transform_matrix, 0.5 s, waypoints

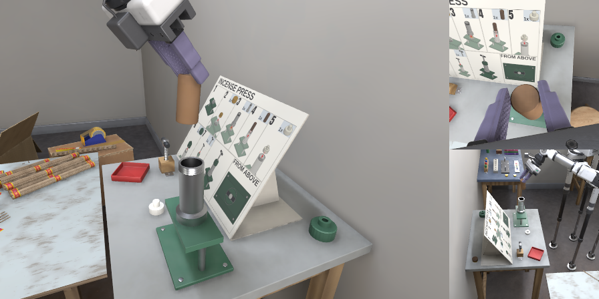R 682 10 1129, 63 -9 -77, -10 -99 4, 33. Base. Camera 412 -289 1192, 70 58 -42, 66 -75 5
matrix: 0.766 -0.097 0.635 0.682 -0.052 -0.995 -0.090 0.010 0.640 0.036 -0.767 1.129; gripper: 0.033
base: 0.000 0.000 0.000

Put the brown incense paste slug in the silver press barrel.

matrix: 0.617 -0.435 0.655 0.694 -0.290 -0.900 -0.325 0.002 0.731 0.011 -0.682 1.069; gripper: 0.029
